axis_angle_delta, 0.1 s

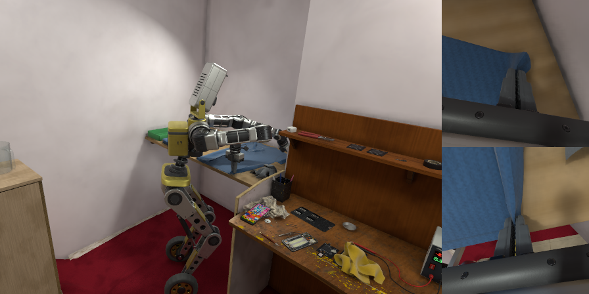R 272 -35 847, 2 -2 -100, 58 -81 2, 4. L 736 149 871, 63 6 -77, 11 -99 1, 3. Base. Camera -107 -1462 1492, 19 93 -32, 98 -18 6

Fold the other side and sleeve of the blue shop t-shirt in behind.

right position: -0.1 0.2 0.7; rotation: -0.79 -0.61 0.01 0.6; gripper: 0.6
left position: -0.6 0.9 1.6; rotation: -0.40 0.21 0.89 2.3; gripper: 0.3
base: 0.0 0.0 0.0
